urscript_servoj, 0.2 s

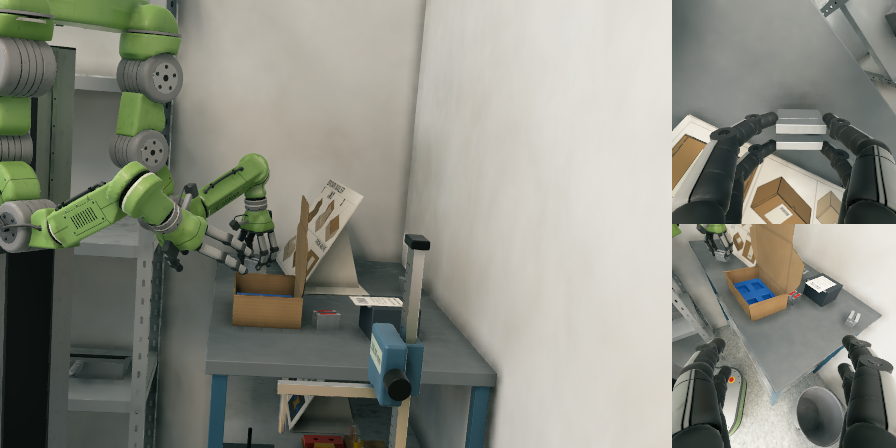R joints 9 -18 45 90 111 -137 64, 446 -45 196, 9 82 -57, 99 -1 13, 126, tips 18 -74 147, 18 74 147, -18 74 147, -18 -74 147. L joints 77 -7 24 99 50 -133 -44, 174 583 56, 5 16 -99, -96 28 0, 49, tips 19 50 148, 18 -15 147, -18 -14 147, -18 51 147. Torso joints 800. Base. Camera 1371 -1410 537, -44 89 -15, 89 45 8
servoj([0.1564, -0.3064, 0.7832, 1.5673, 1.9324, -2.3864, 1.1105]) # right
rq_move(0) # right
set_thumb([0.018, -0.074, 0.147]) # right
set_index([0.018, 0.074, 0.147]) # right
set_middle([-0.018, 0.074, 0.147]) # right
set_ring([-0.018, -0.074, 0.147]) # right
servoj([1.3409, -0.1266, 0.4109, 1.7240, 0.8672, -2.3238, -0.7688]) # left
rq_move(156) # left
set_thumb([0.019, 0.050, 0.148]) # left
set_index([0.018, -0.015, 0.147]) # left
set_middle([-0.018, -0.014, 0.147]) # left
set_ring([-0.018, 0.051, 0.147]) # left
set_torso([0.800])
set_base([0.000, 0.000, 0.0000])

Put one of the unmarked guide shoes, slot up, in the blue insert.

servoj([0.1575, -0.3063, 0.7833, 1.5667, 1.9336, -2.3873, 1.1102]) # right
servoj([1.3118, -0.1916, 0.5836, 1.7354, 1.0413, -2.5583, -0.6002]) # left
rq_move(185) # left
set_thumb([0.018, 0.040, 0.148]) # left
set_index([0.018, 0.000, 0.142]) # left
set_middle([-0.018, -0.002, 0.143]) # left
set_ring([-0.018, 0.038, 0.147]) # left
set_base([0.000, 0.000, -0.0002])
